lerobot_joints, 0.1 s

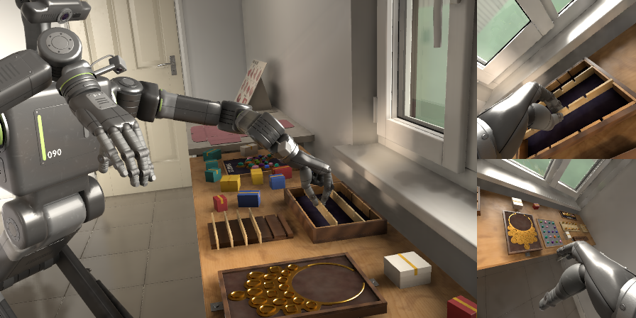R joints 103 40 -67 117 -112 101 -110, 486 -130 258, 0 0 -100, 100 0 0, 96, tips 15 -12 123, 21 106 124, 4 106 125, -13 107 122, -28 104 102. L joints 69 53 -64 98 33 -89 86, 584 358 44, 7 2 -100, -70 -71 -7, 0, tips 15 -40 124, 23 -54 126, 7 -54 125, -10 -43 56, -22 -42 51. Torso joints 191. Base. Camera 1087 -566 466, -60 75 -28, 79 61 -8
{"right_j1.pos": 103.1, "right_j2.pos": 40.0, "right_j3.pos": -67.5, "right_j4.pos": 116.9, "right_j5.pos": -111.7, "right_j6.pos": 101.0, "right_j7.pos": -110.2, "right_grip.pos": 100, "right_thumb_x.pos": 14.9, "right_thumb_y.pos": -12.0, "right_thumb_z.pos": 123.1, "right_index_x.pos": 21.1, "right_index_y.pos": 105.6, "right_index_z.pos": 124.2, "right_middle_x.pos": 3.9, "right_middle_y.pos": 106.3, "right_middle_z.pos": 125.3, "right_ring_x.pos": -12.5, "right_ring_y.pos": 106.7, "right_ring_z.pos": 121.6, "right_little_x.pos": -28.2, "right_little_y.pos": 104.3, "right_little_z.pos": 102.2, "left_j1.pos": 69.4, "left_j2.pos": 52.6, "left_j3.pos": -64.3, "left_j4.pos": 98.0, "left_j5.pos": 32.6, "left_j6.pos": -88.8, "left_j7.pos": 85.5, "left_grip.pos": 0, "left_thumb_x.pos": 15.0, "left_thumb_y.pos": -40.3, "left_thumb_z.pos": 124.2, "left_index_x.pos": 23.0, "left_index_y.pos": -53.6, "left_index_z.pos": 125.6, "left_middle_x.pos": 6.6, "left_middle_y.pos": -53.9, "left_middle_z.pos": 124.7, "left_ring_x.pos": -9.8, "left_ring_y.pos": -42.9, "left_ring_z.pos": 55.9, "left_little_x.pos": -21.8, "left_little_y.pos": -42.0, "left_little_z.pos": 50.9, "t1.pos": 191.3, "forward.pos": 0.0, "left.pos": 0.0, "turn_left.pos": 0.0}

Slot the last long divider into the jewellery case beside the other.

{"right_j1.pos": 103.1, "right_j2.pos": 40.1, "right_j3.pos": -67.5, "right_j4.pos": 116.9, "right_j5.pos": -111.7, "right_j6.pos": 101.0, "right_j7.pos": -110.2, "right_grip.pos": 100, "right_thumb_x.pos": 14.9, "right_thumb_y.pos": -12.0, "right_thumb_z.pos": 123.1, "right_index_x.pos": 21.1, "right_index_y.pos": 105.6, "right_index_z.pos": 124.3, "right_middle_x.pos": 3.9, "right_middle_y.pos": 106.3, "right_middle_z.pos": 125.3, "right_ring_x.pos": -12.6, "right_ring_y.pos": 106.7, "right_ring_z.pos": 121.6, "right_little_x.pos": -28.2, "right_little_y.pos": 104.3, "right_little_z.pos": 102.2, "left_j1.pos": 68.9, "left_j2.pos": 52.5, "left_j3.pos": -64.5, "left_j4.pos": 97.7, "left_j5.pos": 32.1, "left_j6.pos": -88.3, "left_j7.pos": 85.8, "left_grip.pos": 0, "left_thumb_x.pos": 17.4, "left_thumb_y.pos": -62.2, "left_thumb_z.pos": 115.1, "left_index_x.pos": 20.3, "left_index_y.pos": -39.8, "left_index_z.pos": 119.6, "left_middle_x.pos": 5.2, "left_middle_y.pos": -44.7, "left_middle_z.pos": 119.9, "left_ring_x.pos": -10.0, "left_ring_y.pos": -43.1, "left_ring_z.pos": 55.8, "left_little_x.pos": -21.5, "left_little_y.pos": -41.4, "left_little_z.pos": 51.3, "t1.pos": 191.2, "forward.pos": 0.0, "left.pos": 0.0, "turn_left.pos": 0.0}
